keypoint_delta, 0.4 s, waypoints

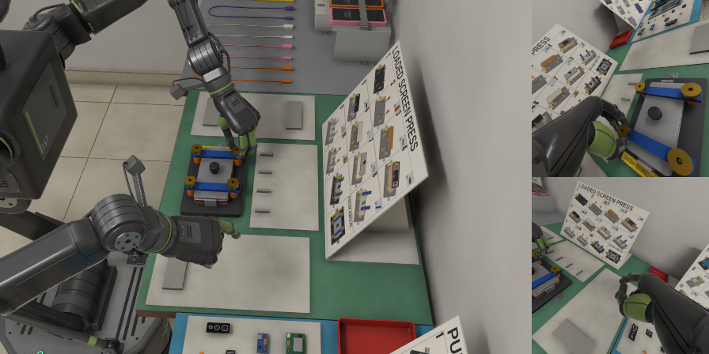R -108 780 570, -4 95 32, 99 0 14, 0, tips 32 78 94, 29 110 121, 5 40 64, -10 37 59, -22 37 54. L -60 877 921, 0 100 0, -73 0 68, 15, tips 15 -31 124, 25 -62 125, 5 -60 125, -10 -43 56, -22 -42 51. Base. Camera 934, 1 73 69, 100 -1 0

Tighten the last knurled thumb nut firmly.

R500500499t501500500i500499500m500500500r500500500l500500500 L500499500510501490487500506t498474489i496514494m500511494r500500500l500500500 B500500500
